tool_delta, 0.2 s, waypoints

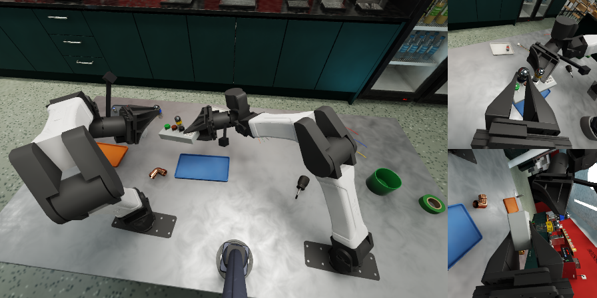R -117 474 423, -98 15 -12, -17 -98 14, 24. L -213 400 458, 76 40 51, 61 -17 -78, 17. Camera 1488, 0 79 61, 100 0 0

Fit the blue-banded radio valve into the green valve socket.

R500500500500500500490 L495496504499500499490
